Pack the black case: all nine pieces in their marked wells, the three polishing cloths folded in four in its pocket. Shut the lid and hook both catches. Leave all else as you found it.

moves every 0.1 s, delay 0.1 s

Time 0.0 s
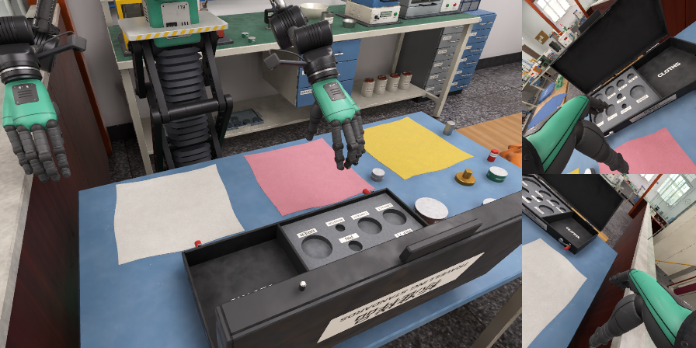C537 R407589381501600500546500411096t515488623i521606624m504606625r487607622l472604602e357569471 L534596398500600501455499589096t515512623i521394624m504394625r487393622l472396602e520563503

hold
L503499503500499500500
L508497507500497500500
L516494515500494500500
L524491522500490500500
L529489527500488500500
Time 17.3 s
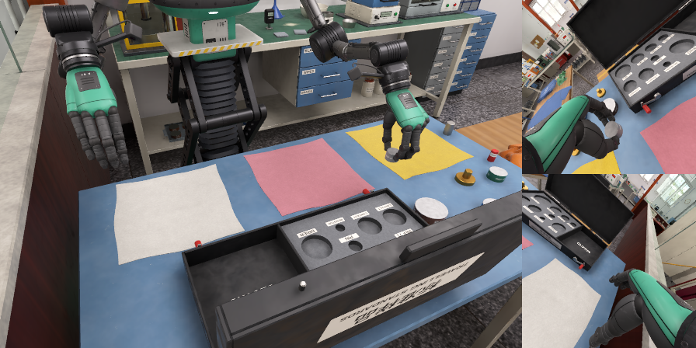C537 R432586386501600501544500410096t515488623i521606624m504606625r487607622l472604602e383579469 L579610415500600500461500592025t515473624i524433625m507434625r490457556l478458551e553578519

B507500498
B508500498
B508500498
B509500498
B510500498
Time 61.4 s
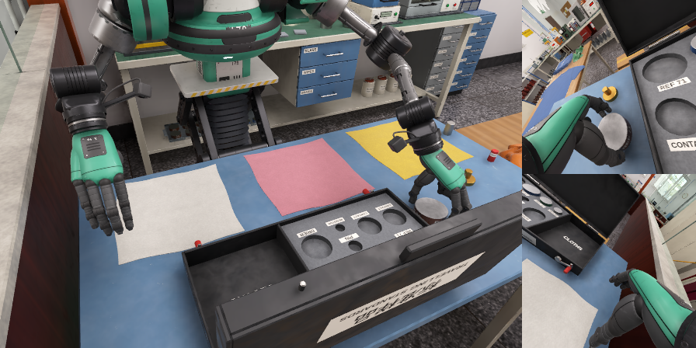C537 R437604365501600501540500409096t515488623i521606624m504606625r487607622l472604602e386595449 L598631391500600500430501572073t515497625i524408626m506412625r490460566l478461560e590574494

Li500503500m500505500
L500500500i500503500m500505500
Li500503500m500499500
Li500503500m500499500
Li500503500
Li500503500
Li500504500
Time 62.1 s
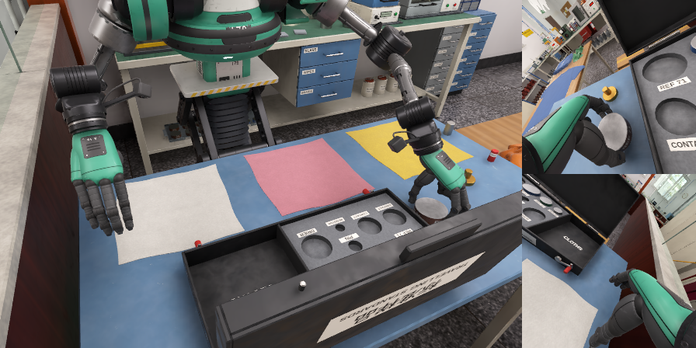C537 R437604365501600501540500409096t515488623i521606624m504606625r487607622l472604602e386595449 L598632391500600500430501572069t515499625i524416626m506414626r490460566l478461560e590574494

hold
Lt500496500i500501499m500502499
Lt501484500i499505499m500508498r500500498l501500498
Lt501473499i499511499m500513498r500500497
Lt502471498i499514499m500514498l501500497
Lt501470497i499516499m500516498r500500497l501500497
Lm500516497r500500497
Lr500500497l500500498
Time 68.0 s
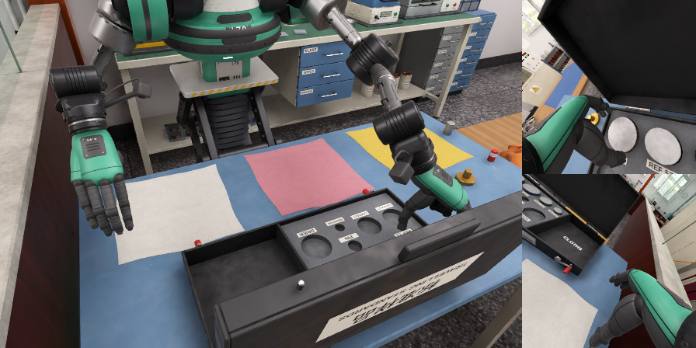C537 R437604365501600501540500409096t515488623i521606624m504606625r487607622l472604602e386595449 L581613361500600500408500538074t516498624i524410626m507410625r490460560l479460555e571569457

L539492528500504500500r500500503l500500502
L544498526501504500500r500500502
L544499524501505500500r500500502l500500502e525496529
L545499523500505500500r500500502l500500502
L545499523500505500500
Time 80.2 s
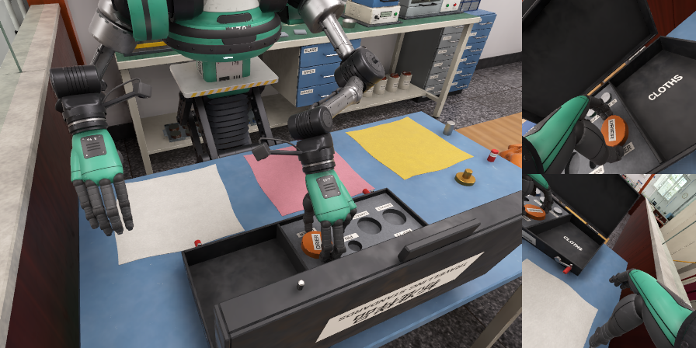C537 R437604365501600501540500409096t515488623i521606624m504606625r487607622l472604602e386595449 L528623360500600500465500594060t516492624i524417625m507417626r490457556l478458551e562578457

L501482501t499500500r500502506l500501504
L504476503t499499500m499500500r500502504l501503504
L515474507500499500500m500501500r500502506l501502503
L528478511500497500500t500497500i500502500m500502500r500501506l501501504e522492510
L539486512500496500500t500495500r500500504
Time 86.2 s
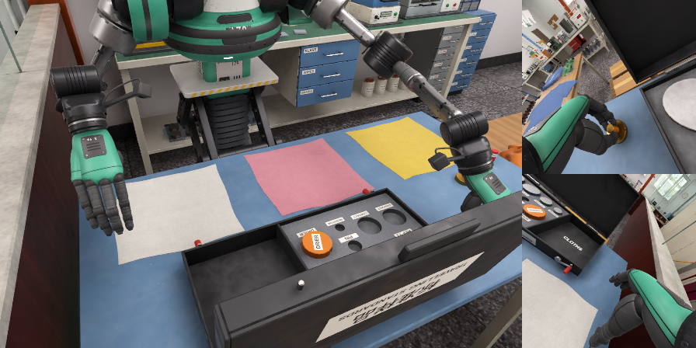C537 R437604365501600501540500409096t515488623i521606624m504606625r487607622l472604602e386595449 L611629370500600500441500581009t515466624i524441626m506443625r490460559l479460553e583572473

L500487500m500505498r499499498
L498475500i498509497l500499499e507490502
L494465501500501500500t501487496r499499499
L483461502500503500500t502485495i498510496m500506497r500498499
L470468504500504501500t502483495i498511496m500507497
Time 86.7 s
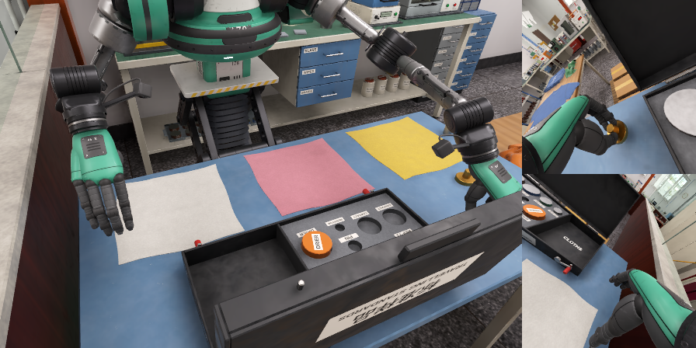C537 R437604365501600501540500409096t515488623i521606624m504606625r487607622l472604602e386595449 L609618370501600500442500582010t515466624i524441626m506443625r490458556l478458551e586568475

L460477504500505501500t502483494
L455486505500506500500i498511496
L452493505500507500500
L452496506500507500500
L452497505500507501500
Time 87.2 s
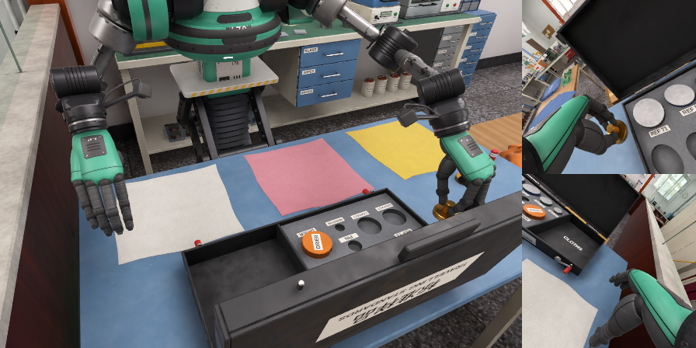C537 R437604365501600501540500409096t515488623i521606624m504606625r487607622l472604602e386595449 L590610372500600500450501586009t515466624i524441626m506443625r490457556l478458551e587570478

L451498505501506501500e496504497
L451500503501505501500e494504494
L453502502500504500500e492506492
L461511500500503500500
L471518497
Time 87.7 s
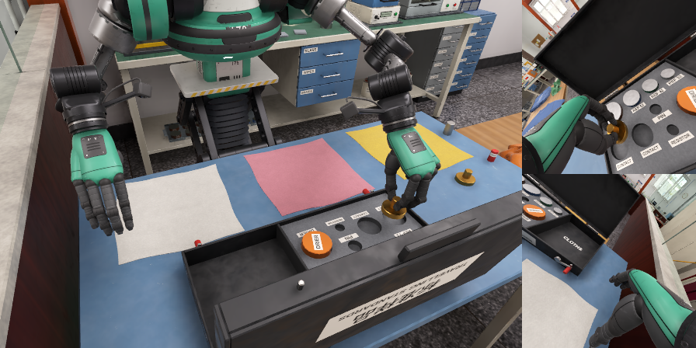C537 R437604365501600501540500409096t515488623i521606624m504606625r487607622l472604602e386595449 L565610374500600500459500591009t515466624i524441626m506443625r490457556l478458551e584573476

L485519497
L495514499
L500507500
hold
hold
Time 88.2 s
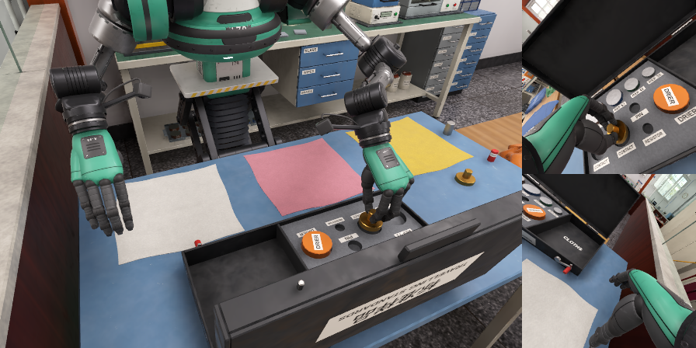C537 R437604365501600501540500409096t515488623i521606624m504606625r487607622l472604602e386595449 L557618373500600500460500592009t515466624i524441626m506443625r490457556l478458551e581576474

hold
L501499501
L501500502
L501501502
L500502502
L500502501
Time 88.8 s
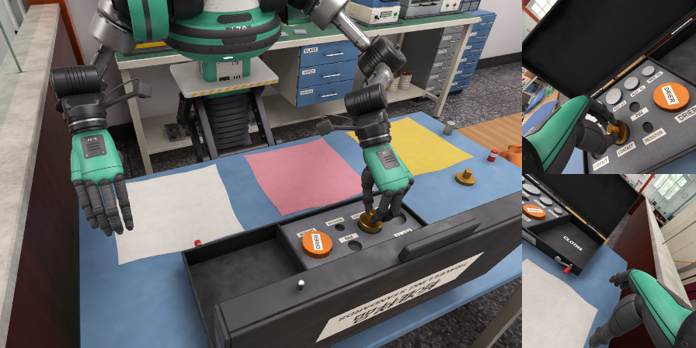C537 R437604365501600501540500409096t515488623i521606624m504606625r487607622l472604602e386595449 L557619374500600500460500592009t515466624i524441626m506443625r490457556l478458551e581577475

L500503500
L500504500
L500504500
L500504500i497512496
L500503500
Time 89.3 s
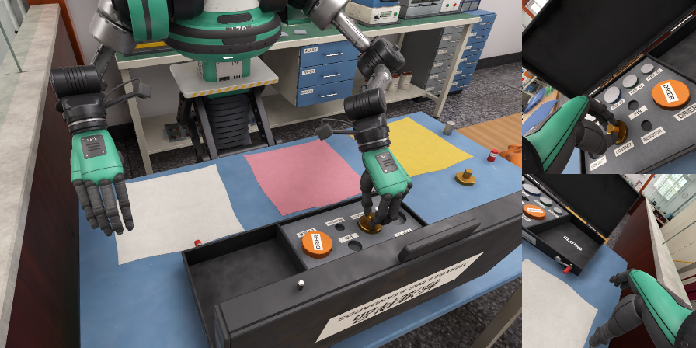C537 R437604365501600501540500409096t515488623i521606624m504606625r487607622l472604602e386595449 L557621374500600500460500592009t515466624i524441626m506443625r490457556l478458551e580577475

L500504501
L500503500
L500503500
hold
hold
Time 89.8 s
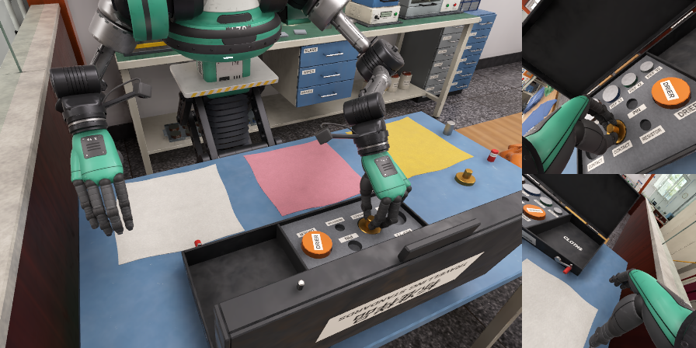C537 R437604365501600501540500409096t515488623i521606624m504606625r487607622l472604602e386595449 L557623374500600500460500592009t515466624i524441626m506443625r490457556l478458551e580578475

hold
Lt501491498i499506498m500503499
Lt500499500i500500501m500501500
L500499500t500501500i500499500m500499500
Lt500501500i500498500m500498500
Lt500502499i500498499m500497499
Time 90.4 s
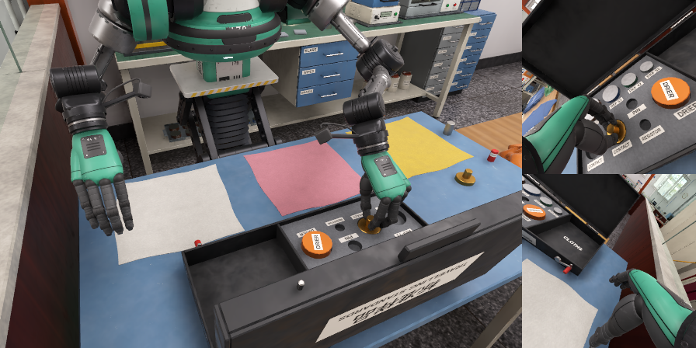C537 R437604365501600501540500409096t515488623i521606624m504606625r487607622l472604602e386595449 L557623374500600500460500592012t515468625i524440627m506443626r490457556l478458551e580578476

Lt500502500i500497500m500497500
L500496500t500508500i499491500m500490500r500502504l501502502
L500491501t500506500i499492499r500501503l501502503
L502482503t500503500i500495499r500502507l501502506
L506475506t500499500i500500499m500499500r500500504
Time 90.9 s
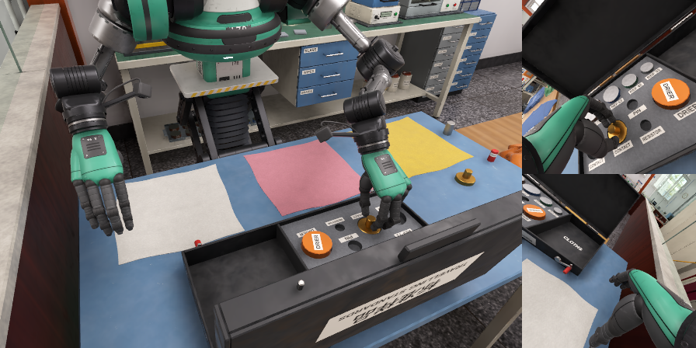C537 R437604365501600501540500409096t515488623i521606624m504606625r487607622l472604602e386595449 L557621374500600500460500592027t515475624i523433626m506434625r490458558l479460553e580578475

L517475515500498500500t501500500i501500500m500499500r500500504
L529481523500497500500t500501500i500499500r500500502l500500502e520488523
L537489528500495500500i500499500r500500502l500500502e522487530
L541494528500494500500
L542498528501493501500r500501501
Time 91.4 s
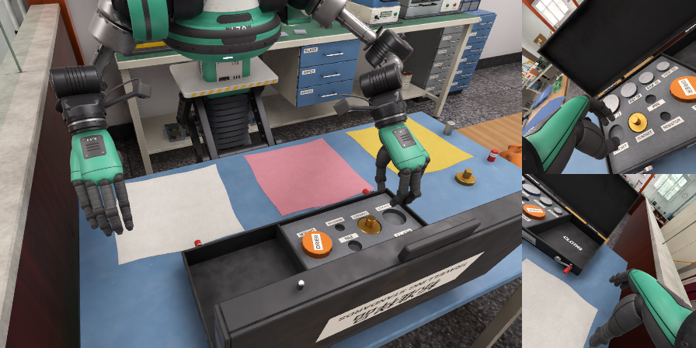C537 R437604365501600501540500409096t515488623i521606624m504606625r487607622l472604602e386595449 L570611384500600499455501589030t515475624i524431625m506431625r490458564l479461559e590572487

L542498528501492501500t500501500i500499500m500499500r500501501l500500501
L542498528500492500500
L542499527500492500500t500501500i500499500m500499500r500501501
L543500527500492500500t500501500
L543500526501492500500t500501500i500499500m500499500
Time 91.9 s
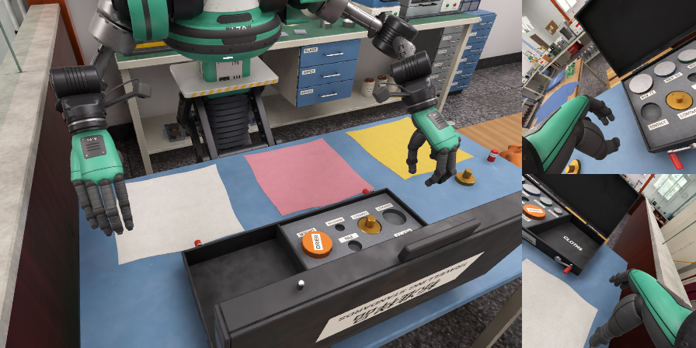C537 R437604365501600501540500409096t515488623i521606624m504606625r487607622l472604602e386595449 L590610397500600500444500583031t515476624i524430625m506430625r490460565l478461560e595567501

L543501527501492500500e507482526
L543502527500492500500t500501500i500499500m500499500e506480525
L543502527500493500500e505480524
L542503526500494500500t500501500i500499500m500499500e503482522
L542504525e502482519
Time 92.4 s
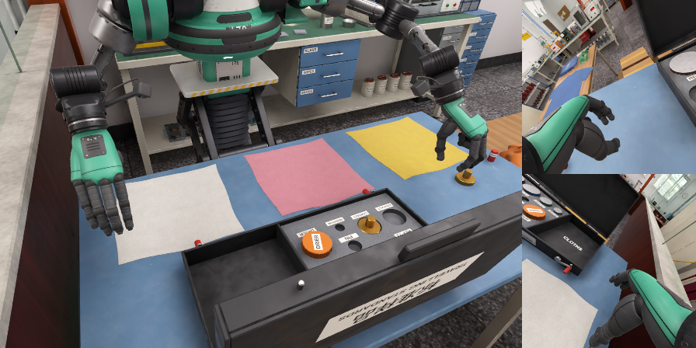C537 R437604365501600501540500409096t515488623i521606624m504606625r487607622l472604602e386595449 L614611412499600500432500574034t515477624i524429625m506429626r490460566l478461560e599556516

L540506525500498499500t500501500i500499500m500499500
L535508522
L527510517
L517509510
L508508505
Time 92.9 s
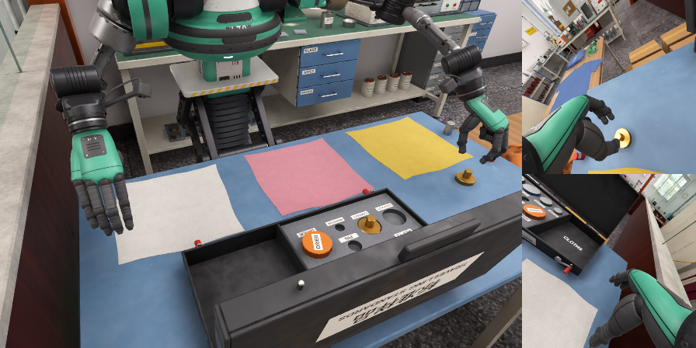C537 R437604365501600501540500409096t515488623i521606624m504606625r487607622l472604602e386595450 L631614422500600499430500572035t515478624i524428625m506428626r490460566l478461560e599550522

L503505502
hold
hold
hold
L500503500i500501500
L500507500t500499500i499500500m500501500
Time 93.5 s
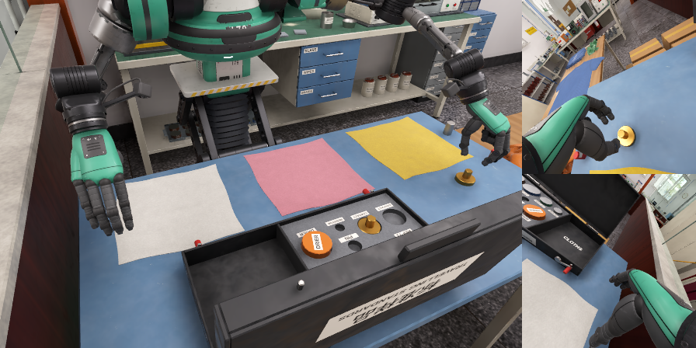C537 R437604365501600501540500409096t515488623i521606624m504606625r487607622l472604602e386595449 L633617423500600500430500572035t515478624i524428625m506428626r490460566l478461560e599550523

L500511501501500500500t501495499i500502499m500503499r500500499l500500499
L500513501t500498500i500502500m500503500r500499500l501500500
L500514501t501497500m500502500
L500514500t501493499i500504500m500503499r500500498l500500498
L500513500t500499500i500500501m500501500r500500501l500501500
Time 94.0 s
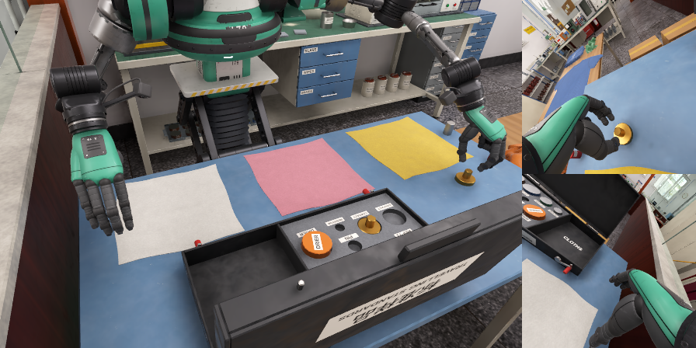C537 R437604365501600501540500409096t515488623i521606624m504606625r487607622l472604602e386595449 L633623424500600501430500572030t515475624i524430625m506431625r490459566l479461560e599553521

L500513500t500502500i500500501m500499500r500500501l500500501
L500512500i500499500l500500501
L500510500
hold
hold
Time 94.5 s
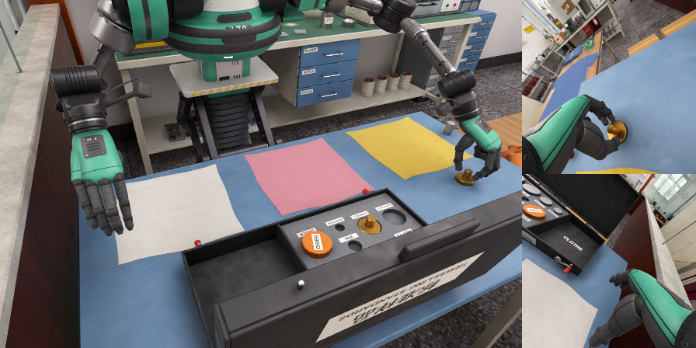C537 R437604365501600501540500409096t515488623i521606624m504606625r487607622l472604602e386595449 L634629423500600500430500572030t515475624i524431625m506430625r490459566l479461560e598556520

hold
Lt500496500i500505500m500505500
hold
Li500505500m500505500
Lt500497500i500505500m500505500
Lt500497500i500505500m500505500
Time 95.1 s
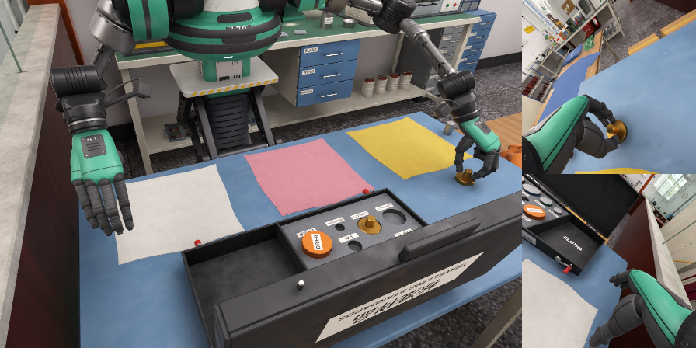C537 R437604365501600501540500409096t515488623i521606624m504606625r487607622l472604602e386595449 L634629424500600500430500572021t515472624i524436625m506435625r490459566l478461560e598556520

Li500505500m500505500
Lt500497500i500505500m500505500
Lt500497500i500500499m500505500
Lt500496500i500499500m500505500
Lt500497499i499503499m500501499
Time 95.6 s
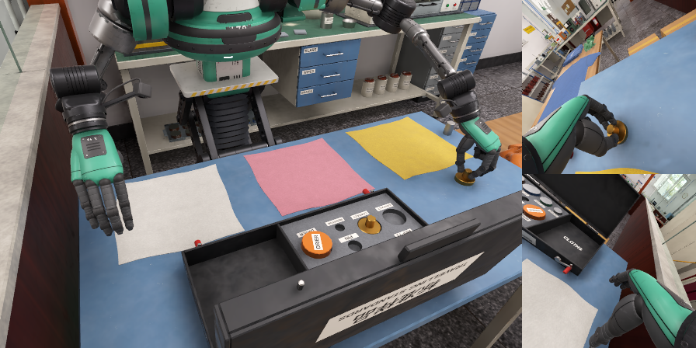C537 R437604365501600501540500409096t515488623i521606624m504606625r487607622l472604602e386595449 L634629423500600500430500572013t515469624i524440625m506442626r490459566l478461560e598556520

Lt500491498i499507499m500503498r500500498l500500498
Lt500491497m500504497r500500497l501500497
Lt501490497
Lt501489496i499506498m500505497r500500497l501499497
L500500500t501488497i499507498m500506498r500500497
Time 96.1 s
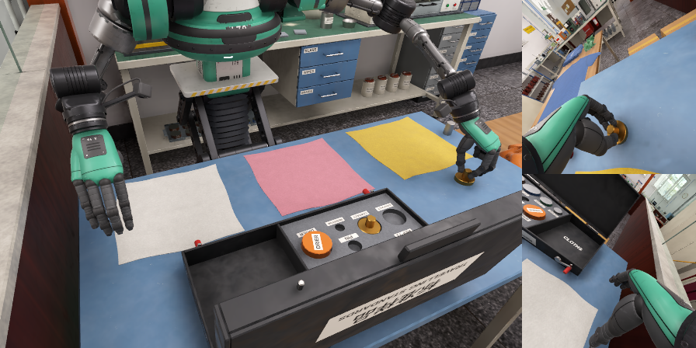C537 R437604365501600501540500409096t515488623i521606624m504606625r487607622l472604602e386595449 L634629424500600500430500572011t515468624i524442626m506443625r490460563l479461556e598556520

Ll500500498
Lr500500497l500500498
hold
Lt502487496r500500497l500499498
hold
hold
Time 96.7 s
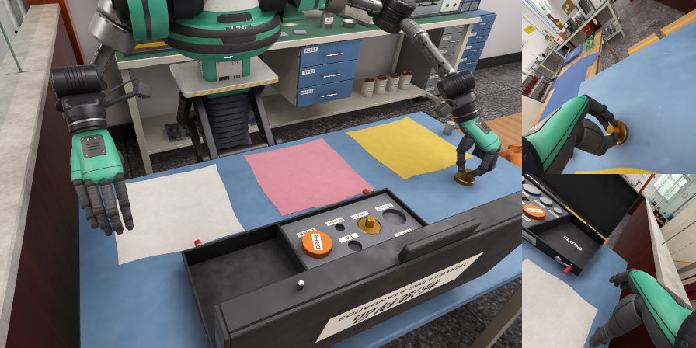C537 R437604365501600501540500409096t515488623i521606624m504606625r487607622l472604602e386595449 L634629424500600500430500572010t515468624i524443626m506443625r491460559l479460553e598556520

L500501500r499499498l500499498
hold
hold
L500497500t502485495i498508497m499507497r500498499
L500492500t502483494m499507496
L500482499
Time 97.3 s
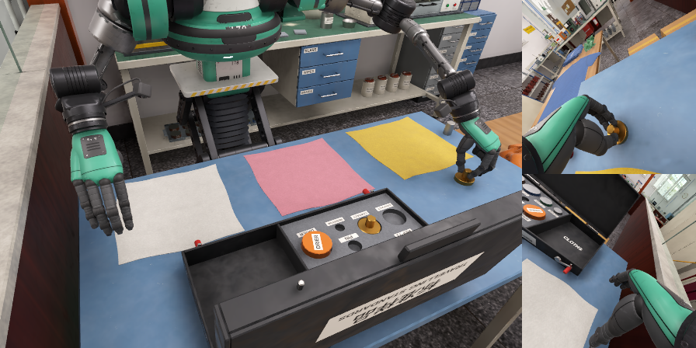C537 R437604365501600501540500409096t515488623i521606624m504606625r487607622l472604602e386595449 L633629424500600500430500572010t515468624i524442626m506443625r490458556l478459551e598556521

L498473498i498510497
L490466493500501500500i498510496m500506497
L481466488500503500500
L472473482500505500500
L466482478500506500500
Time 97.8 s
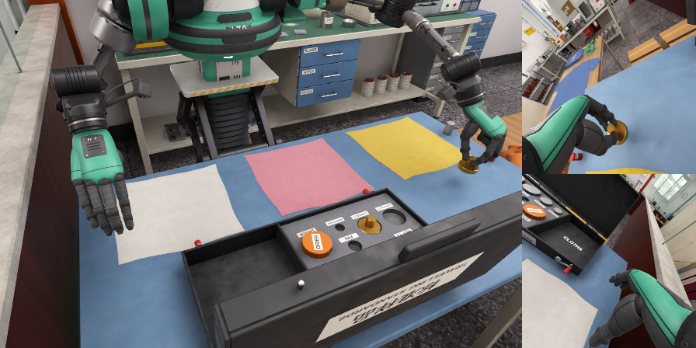C537 R437604365501600501540500409096t515488623i521606624m504606625r487607622l472604602e386595449 L630616421500600500432500573009t516466624i525442626m506444625r490457556l478459551e599552521

L462489475500507501500
L461493474500508501500
L461495474500508500500e499514480
L461496475500508500500e498513479
L461497475500508500500e497513477
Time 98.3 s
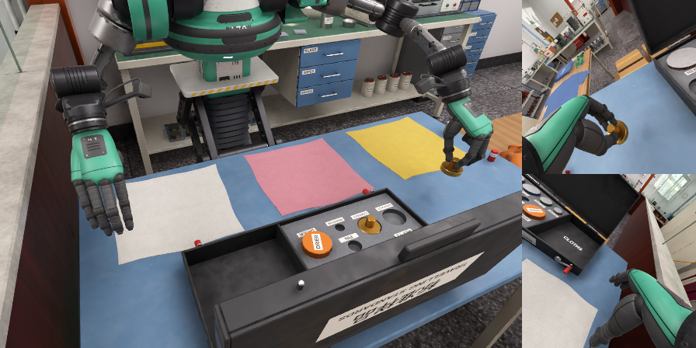C537 R437604365501600501540500409096t515488623i521606624m504606625r487607622l472604602e386595449 L609610407500600501442499582009t516466624i525442626m506444625r490457556l478459551e598559511

L461498474499509500500t502485495i497511496e495515476
L461499474499508500500
L461499474500507500500
L461500474500507500500
L462501473500506500500
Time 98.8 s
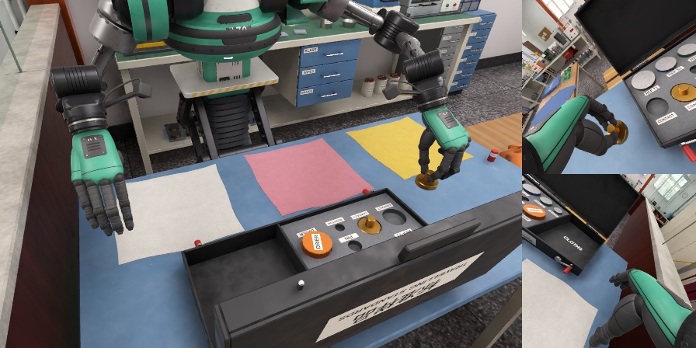C537 R437604365501600501540500409096t515488623i521606624m504606625r487607622l472604602e386595449 L588610394500600501455499589009t516467624i524442626m506444625r490457556l478459551e595567497

L464503473500504500500
L467505473
L476513479499501500500
L486518486
L495517494
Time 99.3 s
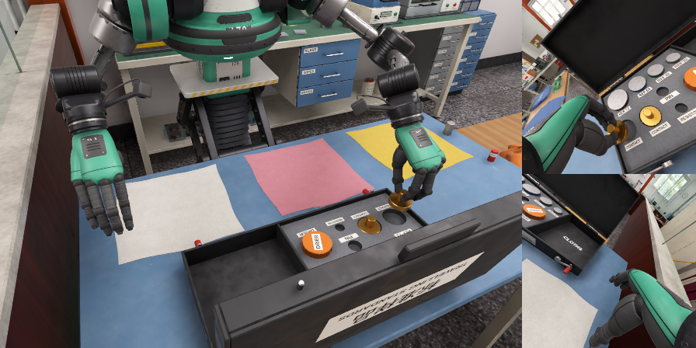C537 R437604365501600501540500409096t515488623i521606624m504606625r487607622l472604602e386595449 L573613382500600500459500591009t516467624i524442626m506444625r490457556l478459551e589573485

L499511499
L501505500
hold
Lt501485495i497512496m500505498
hold
